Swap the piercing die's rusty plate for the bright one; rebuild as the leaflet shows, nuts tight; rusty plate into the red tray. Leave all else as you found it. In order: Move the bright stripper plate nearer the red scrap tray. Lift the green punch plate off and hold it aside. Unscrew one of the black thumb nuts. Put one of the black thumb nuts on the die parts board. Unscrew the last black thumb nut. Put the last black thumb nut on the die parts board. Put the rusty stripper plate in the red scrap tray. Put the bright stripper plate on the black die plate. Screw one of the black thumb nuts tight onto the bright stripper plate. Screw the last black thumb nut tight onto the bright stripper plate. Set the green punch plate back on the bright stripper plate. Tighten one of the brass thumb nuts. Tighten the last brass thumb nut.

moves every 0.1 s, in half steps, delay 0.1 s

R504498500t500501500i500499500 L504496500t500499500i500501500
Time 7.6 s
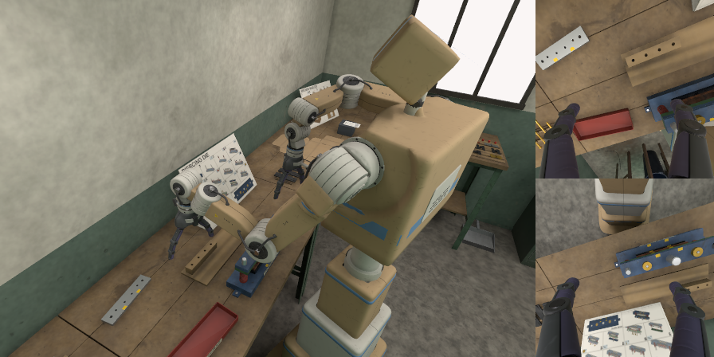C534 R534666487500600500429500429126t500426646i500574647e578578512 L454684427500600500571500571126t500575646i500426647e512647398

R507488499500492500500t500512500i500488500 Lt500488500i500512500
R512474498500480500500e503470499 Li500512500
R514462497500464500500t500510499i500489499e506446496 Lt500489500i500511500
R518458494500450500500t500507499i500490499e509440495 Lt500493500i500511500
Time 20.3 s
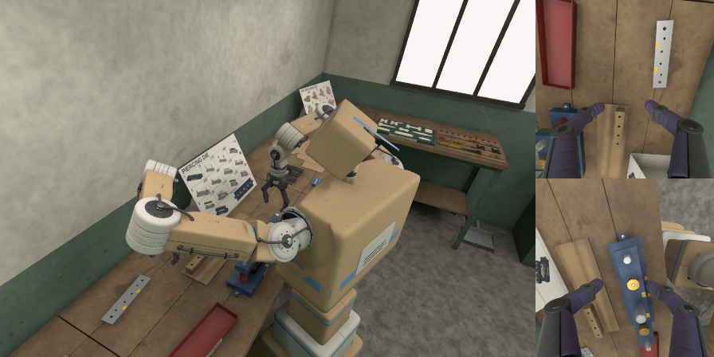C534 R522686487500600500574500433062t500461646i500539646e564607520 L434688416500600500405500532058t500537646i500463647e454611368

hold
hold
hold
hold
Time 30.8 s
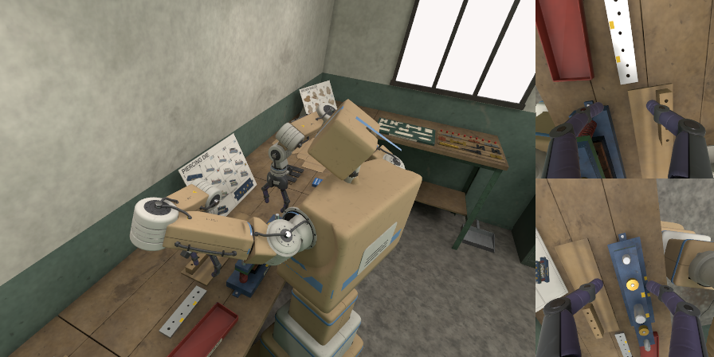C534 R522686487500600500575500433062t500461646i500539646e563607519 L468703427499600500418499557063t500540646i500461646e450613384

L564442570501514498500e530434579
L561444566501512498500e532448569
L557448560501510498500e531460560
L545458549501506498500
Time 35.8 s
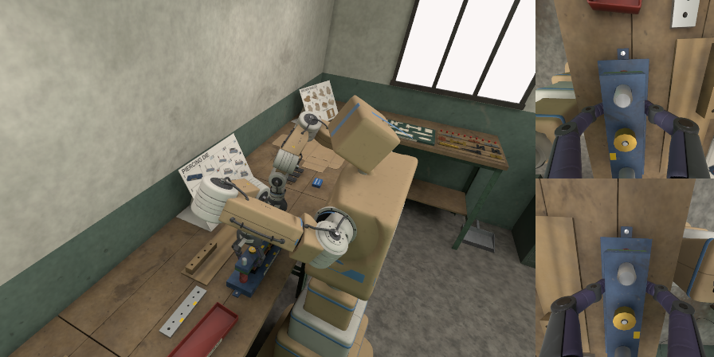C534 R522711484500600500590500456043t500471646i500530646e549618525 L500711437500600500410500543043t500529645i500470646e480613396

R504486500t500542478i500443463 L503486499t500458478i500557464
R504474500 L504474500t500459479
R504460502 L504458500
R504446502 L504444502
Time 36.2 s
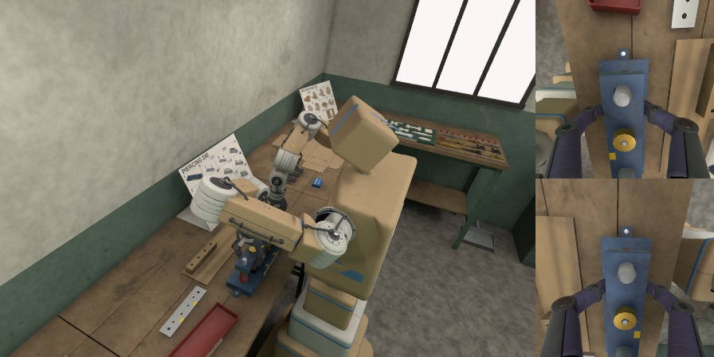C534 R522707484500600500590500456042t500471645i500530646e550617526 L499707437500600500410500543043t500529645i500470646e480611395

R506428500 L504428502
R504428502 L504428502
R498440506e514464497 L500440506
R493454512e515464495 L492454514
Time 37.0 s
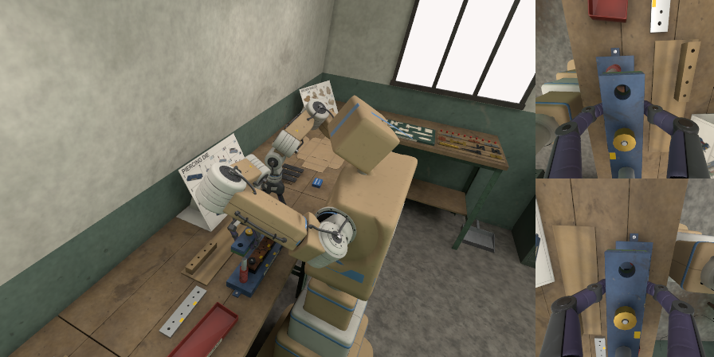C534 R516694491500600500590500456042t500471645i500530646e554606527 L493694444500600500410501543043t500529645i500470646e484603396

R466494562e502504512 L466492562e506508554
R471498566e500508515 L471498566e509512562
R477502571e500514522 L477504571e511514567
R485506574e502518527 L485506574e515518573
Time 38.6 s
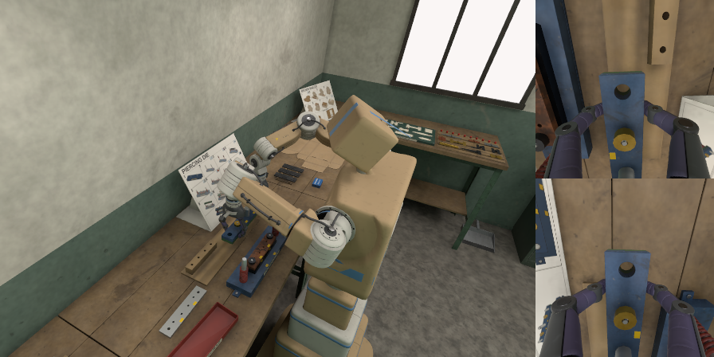C534 R505722528500600500590500456042t500472645i500531646e553625541 L482721481500600500410500543043t500529645i500470646e491625432

Re495508491 L503498497e505508509
Le506506507
R503496497
hold
L503506497t500468486i500547477
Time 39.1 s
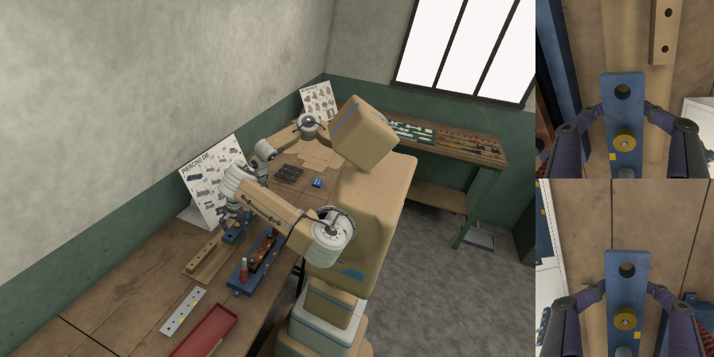C534 R505722528500600500590500456042t500472645i500531646e553626541 L482722481500600500410500543043t500529645i500470646e491626432

Lt500488497i500518496e504504506
Lt500501500i500499500
Lt500503500i500497500
Lt500505500i500496500
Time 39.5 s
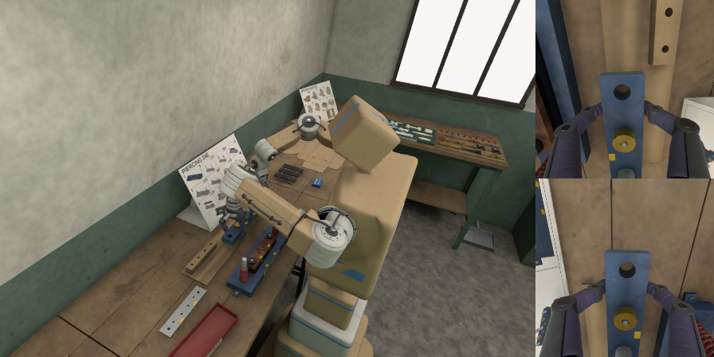C534 R505722528500600500590500456042t500472645i500531646e553626541 L482722481500600500410500543047t500530645i500467646e491626432

Lt500508500i500494500
Lt500507501
Lt500504501i500497500
L502494496
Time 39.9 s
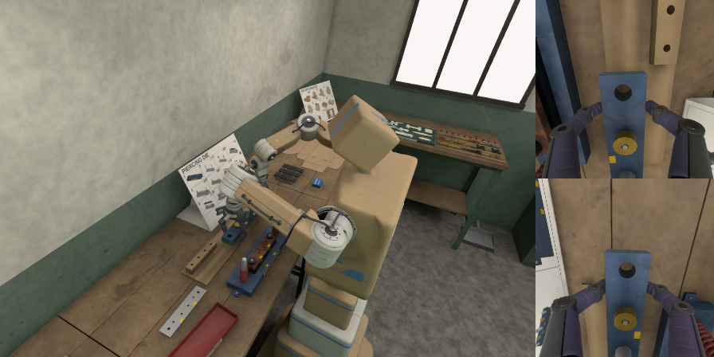C534 R505722528500600500590500456042t500472645i500531646e553626541 L483723481500600500410500543060t500538645i500462646e491626432

L502476496
L506456496
L515436491
L528426485
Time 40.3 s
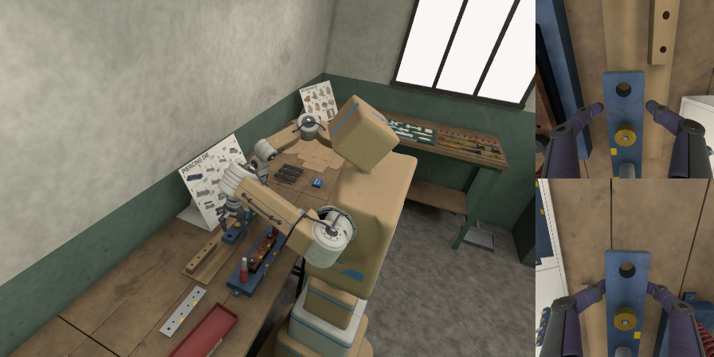C534 R505722528500600500590500456042t500472645i500531646e553626541 L483717480500600500410500543061t500538646i500462646e491620430

L551432482
L572446482
L588472486
L598494493e517492518
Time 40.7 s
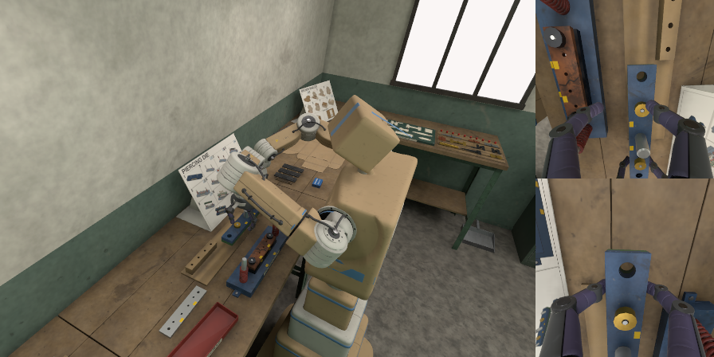C534 R505722528500600500590500456042t500472645i500531646e553626541 L497704477499600501410499543061t500538646i500462646e491612427

L600516500
L592528501
L573534502
L554536500
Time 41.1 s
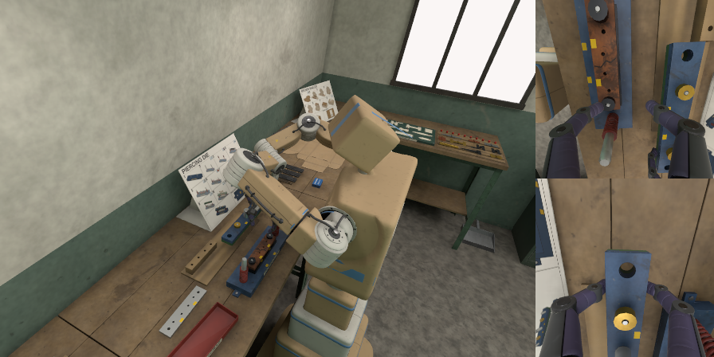C534 R505722528500600500590500456042t500472645i500531646e553626541 L514708478499600500410499543061t500538646i500462646e496615434

L529536499
L510534497500502500500
L503520499
hold
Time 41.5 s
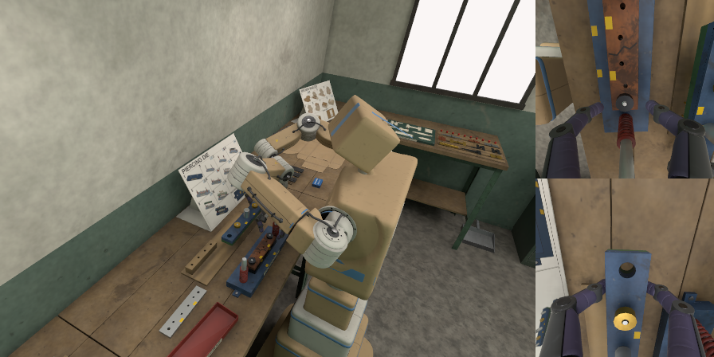C534 R505722528500600500590500456042t500472645i500531646e553626541 L520716478500600499410500544061t500538646i500462646e497620437

hold
hold
hold
L500496496
hold
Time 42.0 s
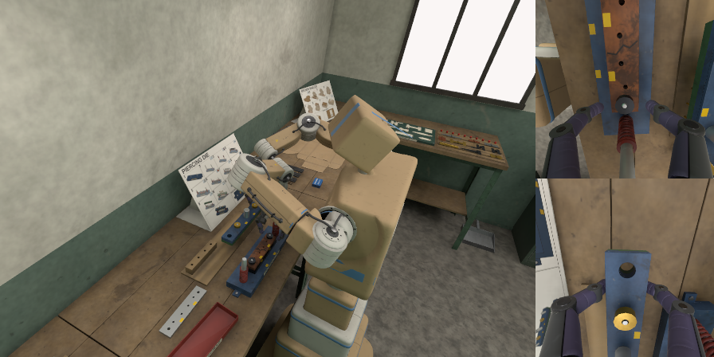C534 R505722528500600500590500456042t500472645i500531646e553626541 L520716478500600500410500544061t500538646i500462646e497620437

L500498496
L502498496
hold
hold
Lt500494500i500506500
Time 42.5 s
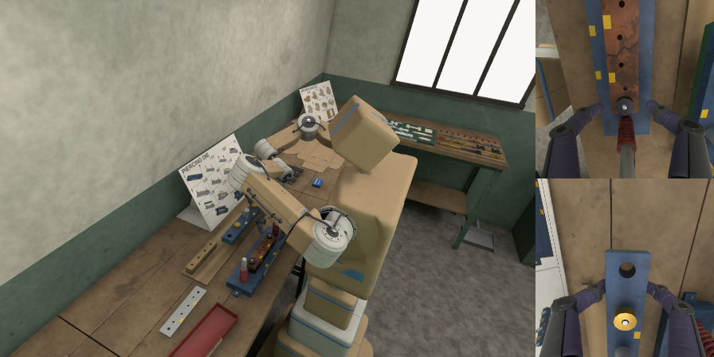C534 R505722528500600500590500456042t500472645i500531646e553626541 L519716478500600500410500544061t500538646i500462646e496620437

Lt500488500i500512500
Lt500488500
Lt500496499i500506499
Lt500483495i500525492
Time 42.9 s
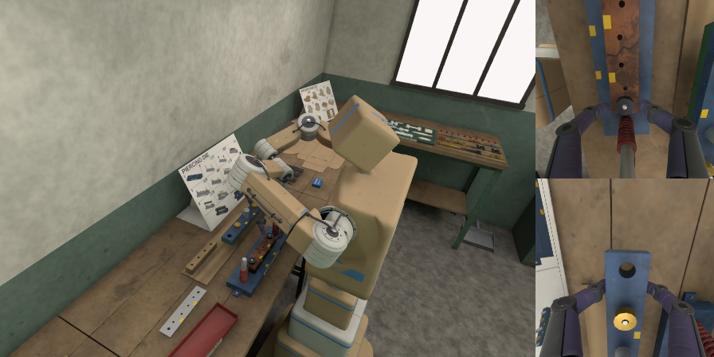C534 R505722528500600500590500456042t500472645i500531646e553626541 L519716478500600500410500544039t500527646i500472646e496620437

Lt500495499i500506499
Lt500481494i500525491
hold
L497498497t500487496i500518494
L473498487t500491498i500512497
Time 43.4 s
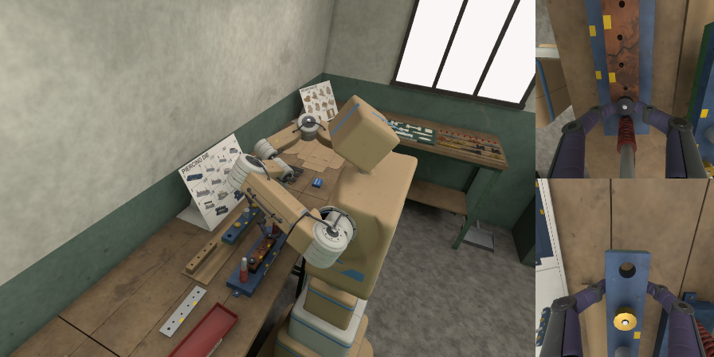C534 R505722528500600500590500456042t500472645i500531646e553626541 L519716478500600500410500544022t500520644i500481644e496620437

L454500481t500495499i500508499
L471500501502498501500t500503501i500506499
L508500529t500512503i500496501
L527498550t500510503i500492502
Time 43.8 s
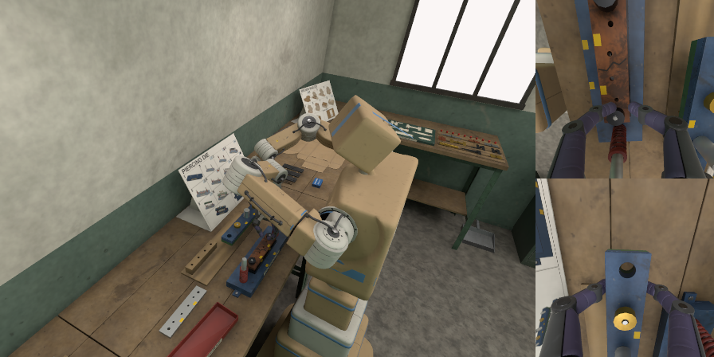C534 R505722528500600500590500456042t500472645i500531646e553626541 L514716476500600499410500544016t500516644i500484644e495620435

L536498565i500490503
L570498550i500490504
R508488507499500502500 L506498507500500500500i500490503
Li500489504
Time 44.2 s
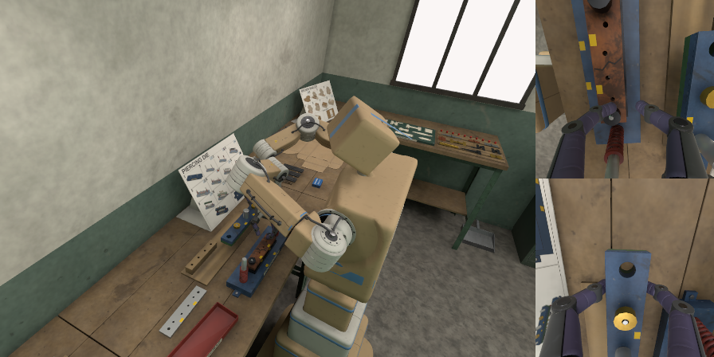C534 R505721527500600501590500456042t500472645i500531646e553626542 L513716476498600495411500546028t500524646i500480645e498620438

Li500489503
L511500505i500490503
hold
Li500489503
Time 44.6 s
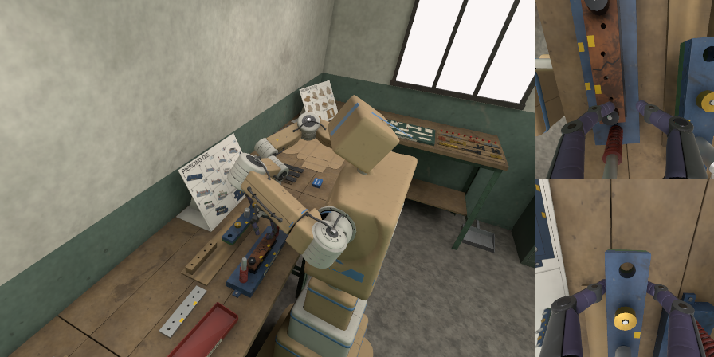C534 R506721528500600501590500456042t500472645i500531646e553625541 L512716476497600494411500546030t500524646i500478646e497620437

hold
R503494499 L525500508505496498500
R503498497 L537502509508496497500i500488502
R506498496 L548502515510496496500
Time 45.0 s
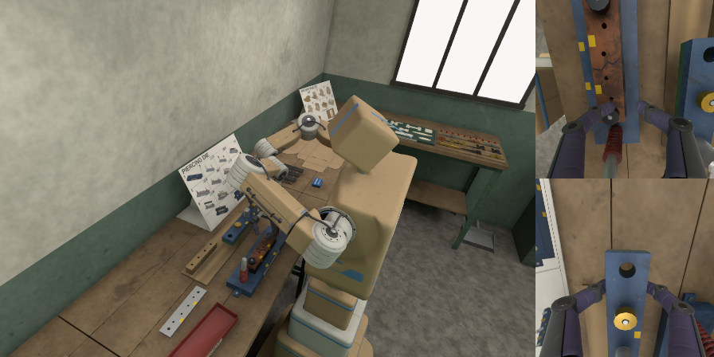C534 R505722528500600501590500456042t500472645i500531646e553626541 L514716476498600496410500544033t500524646i500475648e496620437

L538500513510494497500
L523498503i500505499
Li500508498
Li500509498
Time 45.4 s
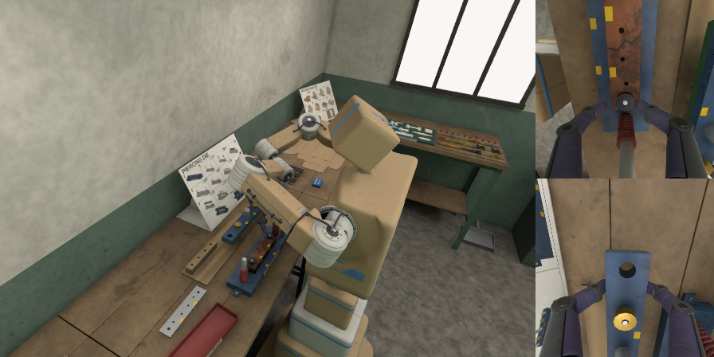C534 R506722528500600501590501455042t500472645i500531646e553626541 L521716479500600501409500542037t500524646i500471648e496621437

hold
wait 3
L502498496
hold
hold
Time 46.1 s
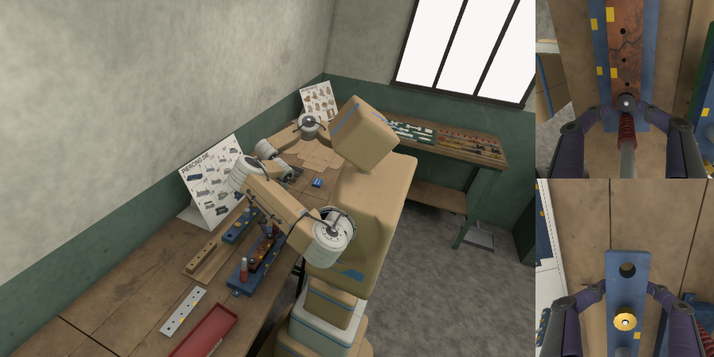C534 R506722528500600501590501455042t500472645i500531646e553626541 L521717479500600501409500542032t500524646i500476647e496621437

L501498498
hold
L488498493
L458498481500502500500
L457498483
L489498506
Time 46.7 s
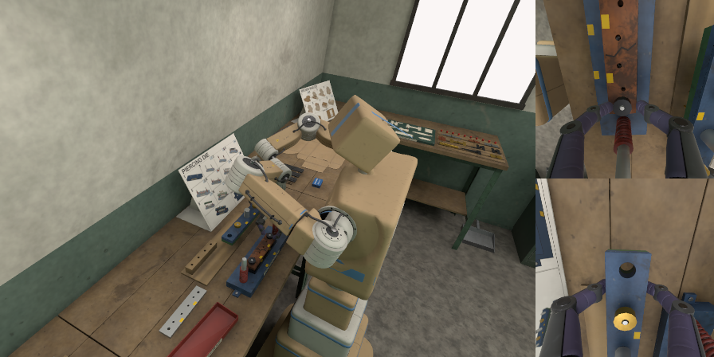C534 R506722528500600501590501455042t500472645i500531646e553626541 L515717476501600501410500543037t500524646i500471647e493621433

L518498535i500506499
L524496553i500508499
L530496543i500512498
L555496499i500513498
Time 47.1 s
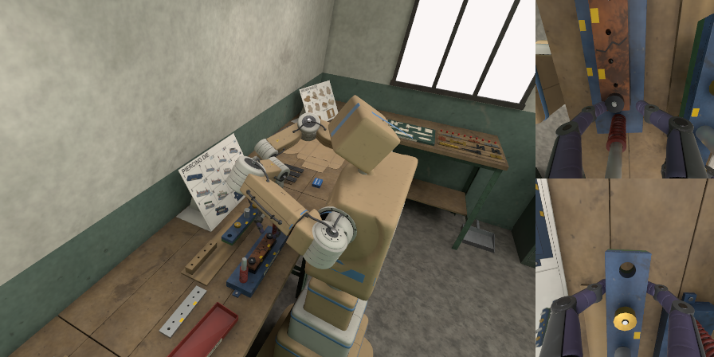C534 R506722528500600501590501455042t500472645i500531646e553626541 L518717483500600501410500543036t500524646i500472647e498622440

L557498465i500504499
R503496497 L518498456i500499500
L485498453i500497501
L478498443
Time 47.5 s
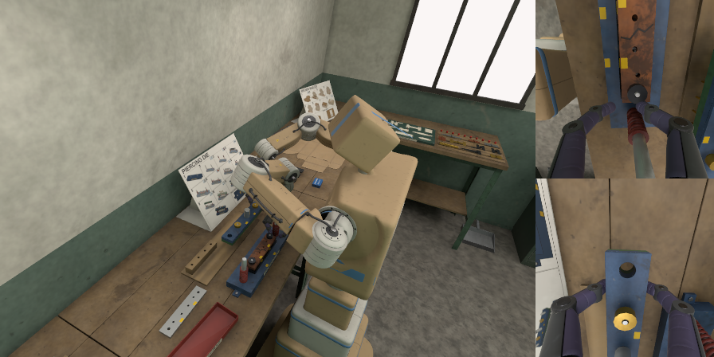C534 R506722528500600500590500455042t500472645i500531646e553626541 L524716478500600502410499543037t500531647i500478646e496622437

R502496496501500498500 L470500451i500498500
L450498490t500489498e485494479
L447498528
L485496541t500499500
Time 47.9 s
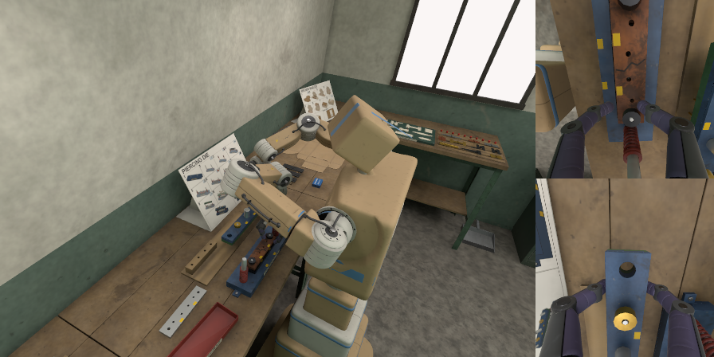C534 R506722528501600501589500455042t500472645i500531646e553626541 L516717474500600501410500543031t500524646i500476646e492621432

L519496544
L527496556502500501500t500502500i500504500
L530498543i500510499
L556498501i500511498
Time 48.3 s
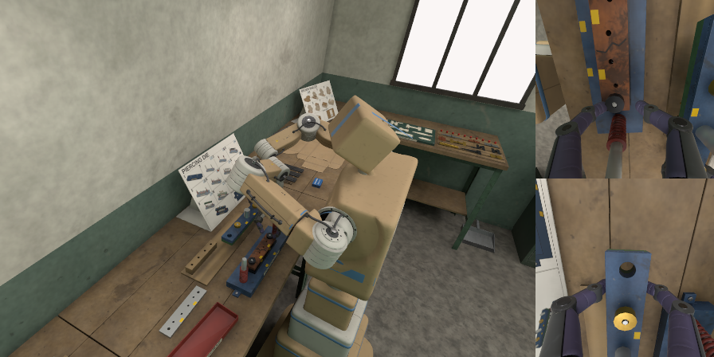C534 R506722528500600501589500455042t500472645i500531646e553626541 L518717483500600500410500543037t500524646i500471647e499622440

L557498465i500504499
L517496453i500500499
L483496452i500498500
L476498443
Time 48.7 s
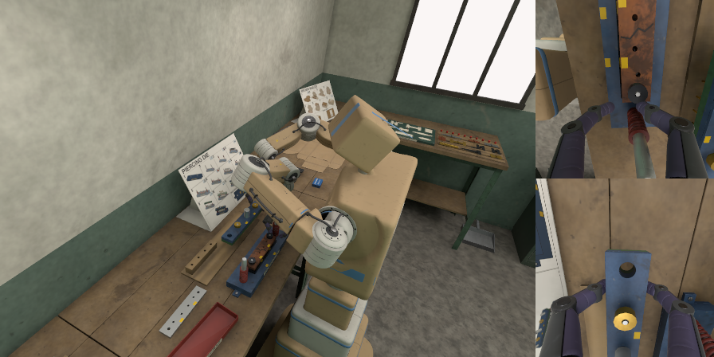C534 R506722528500600500589500455042t500472645i500531646e553626541 L524716478500600502410499544038t500531647i500477646e496622437

L472500452t500492499
L449498492t500489498
L447498528
L488498540t500499500
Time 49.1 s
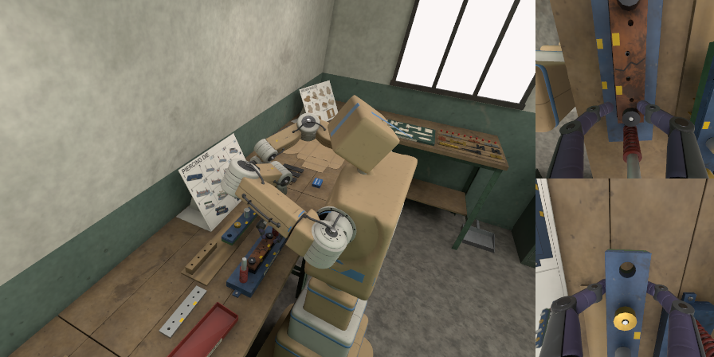C534 R506722528500600501589500455042t500472645i500531646e553626541 L515716474500600501410500543031t500523646i500476646e492622432

L519498543t500502500
L525496556i500504500
L529496540i500510499
L554496500i500511499
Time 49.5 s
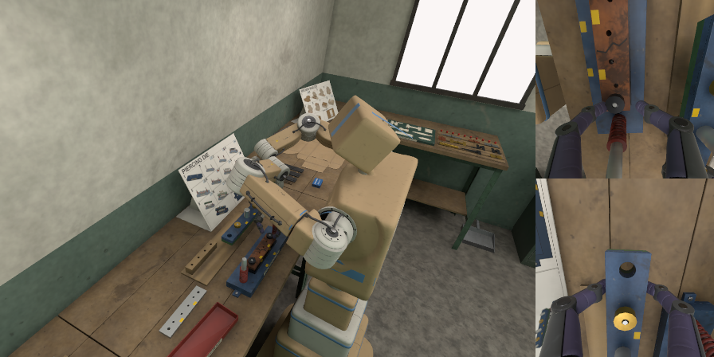C534 R506722528500600501589500455042t500472645i500531646e553626541 L518716484500600500410500543037t500524646i500471647e498623440

L555498466i500504499e502494501
R503496497 L519498454i500500499
L485498453i500498500
L478498443t500499500
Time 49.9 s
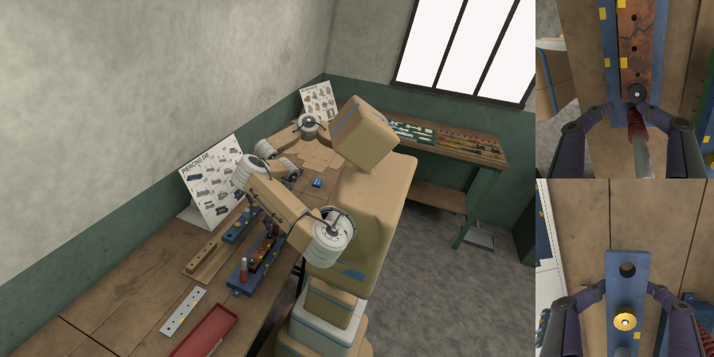C534 R506722528500600500589500455042t500472645i500531646e553626541 L524716478500600502410499544038t500531647i500477646e496622437

L471500449t500493499
L450498490t500489499
L447498528
L488498540t500499500
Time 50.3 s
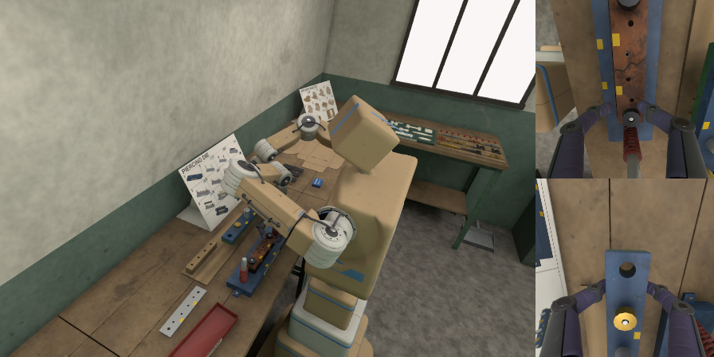C534 R506722528500600501589500455042t500472645i500531646e553626541 L514716475500600501410500543031t500523646i500476646e492622432

L519498543
L525496556t500502500i500504500
L528496542i500510499
L554496500i500511498
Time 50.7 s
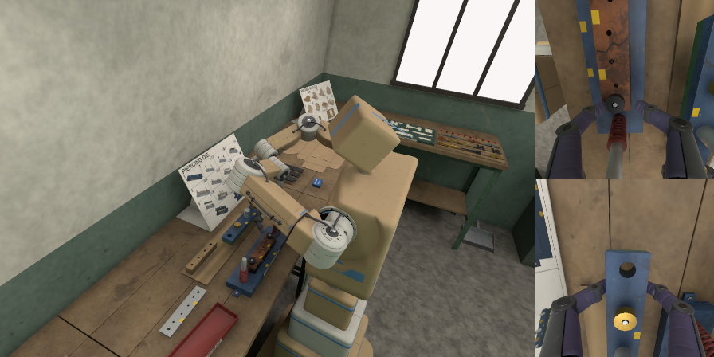C534 R506722528500600501589500455042t500472645i500531646e553626541 L519716484500600500410500543034t500524646i500474647e498623440

L557498465i500504499
L516498455i500499500
L482498454
L476500443
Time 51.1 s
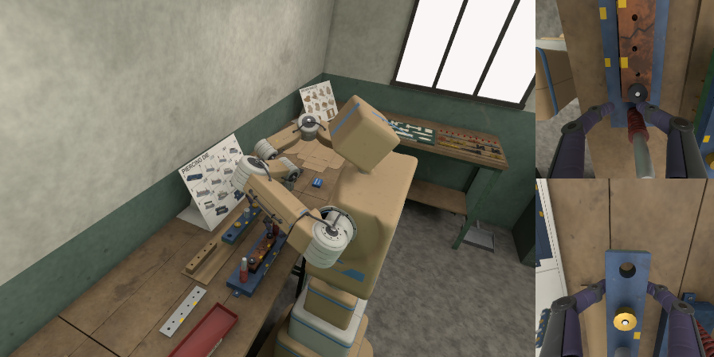C534 R506722528500600501589500455042t500472645i500531646e553626541 L525716479500600502410499543034t500528647i500477646e496623437

L473500450t500493499
L451498493t500490498e483494478
L449496529
L486496540t500499500
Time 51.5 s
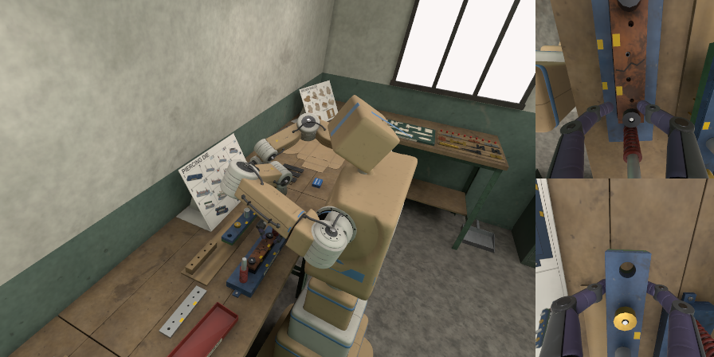C534 R506722528500600501589500455042t500472645i500531646e553626541 L515716474500600501410500543032t500524646i500476647e492622432

L519498543t500501500
L525496556i500504499
L528498542t500501500i500510498
L554498500i500511498
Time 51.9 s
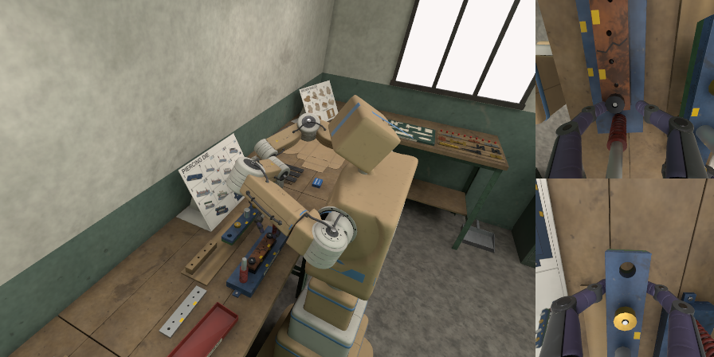C534 R506722528500600501589500455042t500472645i500531646e553626541 L519716484500600500410500543034t500524646i500474647e498623440

L557498465i500504499
L519496454i500500501
L479498466
L464500483
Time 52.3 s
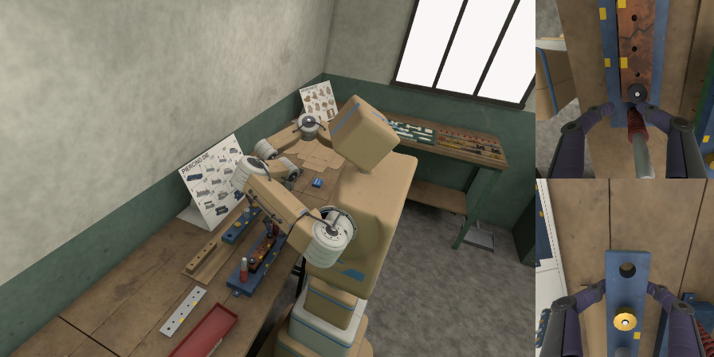C534 R506722528500600501589500455042t500472645i500531646e553626541 L525716479500600502410499543034t500527646i500477646e496623438

L473498493i500499500
Lt500496500
Lt500499500
hold
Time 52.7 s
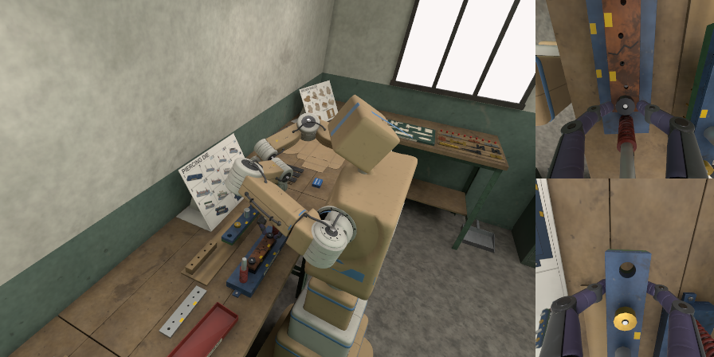C534 R506722528501600501589500455042t500472645i500531646e553626541 L520716478500600501410500543032t500524646i500476647e495623436

hold
L471498486
L450498480
L475498498
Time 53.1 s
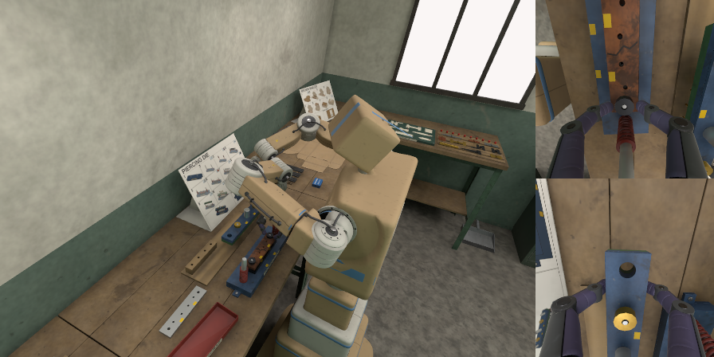C534 R506722528500600501589500455042t500472645i500531646e553626541 L516716476500600501410500543035t500524646i500473647e492623433

L513498527i500505499
L528496548i500505499
L526496554i500509498
L542498519i500513497
